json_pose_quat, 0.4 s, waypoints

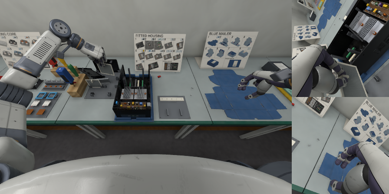R 390 -429 277, 1 -1 -100, 100 -9 1, 33, tips 15 23 124, 24 71 126, 7 71 125, -10 40 66, -21 39 59. L 629 259 241, 29 -5 -96, 14 99 -1, 0, tips 15 -35 125, 17 -52 126, 6 -44 66, -10 -41 59, -22 -40 54. Base. Head 0 54. Camera 123 0 614, 58 0 -81, 0 -100 0
{"right": {"position": [0.390, -0.429, 0.277], "rotation": [0.005, 0.737, 0.676, 0.000], "gripper": 0.033, "thumb": [0.015, 0.023, 0.124], "index": [0.024, 0.071, 0.126], "middle": [0.007, 0.071, 0.125], "ring": [-0.010, 0.040, 0.066], "little": [-0.021, 0.039, 0.059]}, "left": {"position": [0.629, 0.259, 0.241], "rotation": [0.147, 0.068, 0.987, -0.016], "gripper": 0.000, "thumb": [0.015, -0.035, 0.125], "index": [0.017, -0.052, 0.126], "middle": [0.006, -0.044, 0.066], "ring": [-0.010, -0.041, 0.059], "little": [-0.022, -0.040, 0.054]}, "base": [0.000, 0.000, 0.000], "head": [0.001, 0.949]}

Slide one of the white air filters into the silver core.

{"right": {"position": [0.390, -0.429, 0.278]}, "left": {"position": [0.603, 0.201, 0.246], "rotation": [0.138, 0.216, 0.966, -0.045], "thumb": [0.016, -0.043, 0.123], "index": [0.017, -0.050, 0.125], "middle": [0.006, -0.045, 0.066], "little": [-0.021, -0.040, 0.054]}, "head": [0.001, 0.948]}
